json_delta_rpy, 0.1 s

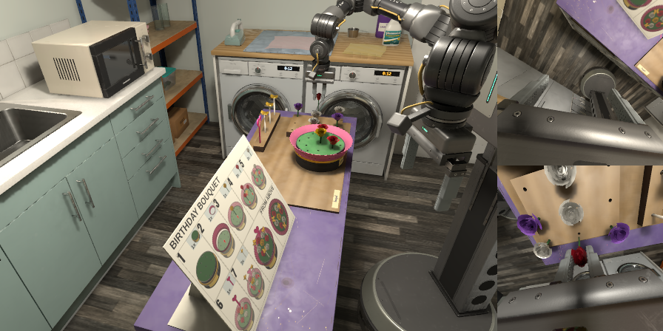R 425 -454 133, -4 -9 -99, 92 -39 0, 23. L 487 404 348, 0 0 -100, 0 -100 0, 110. Camera 831 872 739, -7 -82 -57, -99 11 -4

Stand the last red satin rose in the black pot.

{"right": {"position": {"x": 6.6, "y": 14.3, "z": 14.2}, "rotation": {"roll": 0.1, "pitch": -0.1, "yaw": -1.7}, "grip": 0.19}}
